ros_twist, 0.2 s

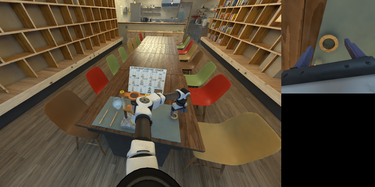R 837 -191 803, 0 1 -100, -49 87 1, 88. Base. Head 10 40. Camera 254 15 1474, 76 14 -64, 18 -98 0

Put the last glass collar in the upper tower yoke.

twist: {linear: {x: 0.068, y: 0.028, z: -0.056}, angular: {x: -0.01, y: 0.00, z: 0.23}}
gripper: {position: 0.088}
cmd_vel: {linear: {x: 0.000, y: 0.000}, angular: {z: 0.00}}
head: {pan: 0.00, tilt: 0.00}
